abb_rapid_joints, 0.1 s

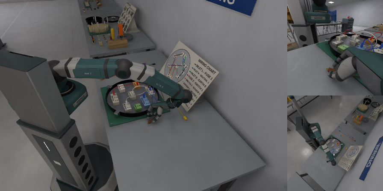R joints 72 79 44 109 -127, 175 -468 21, -58 23 -78, 37 93 0, 9, tips 15 30 124, 15 65 125, 6 43 74. Torso joints 625. Base. Camera -466 -662 766, 72 27 -65, 35 -94 0
MoveAbsJ [71.9,79.4,43.5,108.7,-126.7], vmax, fine, tool0;
g_MoveTo 9.4;
Set_thumb [15.0,29.5,124.0];
Set_index [15.4,64.7,125.0];
Set_middle [6.3,43.2,73.8];
Set_torso [625.4];
Set_base [0.0,0.0,0.0];

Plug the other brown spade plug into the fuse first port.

MoveAbsJ [72.1,80.3,43.6,107.6,-126.8], vmax, fine, tool0;
g_MoveTo 8.3;
Set_thumb [14.9,30.4,123.9];
Set_index [15.4,62.6,124.4];
Set_middle [6.1,43.6,73.8];
Set_base [0.3,0.0,0.0];
